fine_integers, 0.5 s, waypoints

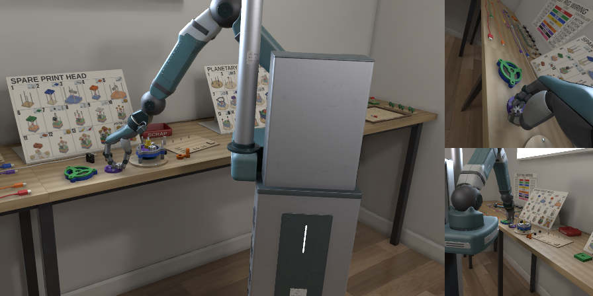R 126 563 28, 0 0 -100, 15 99 0, 15, tips 16 31 124, 23 59 124, 7 64 125. Base. Camera -1191 221 558, 94 1 -33, 2 -100 4
12581,56269,2781,-2284,-31315,41,1534,1576,3141,12381,2342,5934,12401,665,6418,12496,0,0,0

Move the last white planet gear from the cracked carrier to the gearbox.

13779,55402,7366,-2634,-31297,33,34,1594,3639,12233,2331,5864,12384,648,5998,12337,-4,0,4
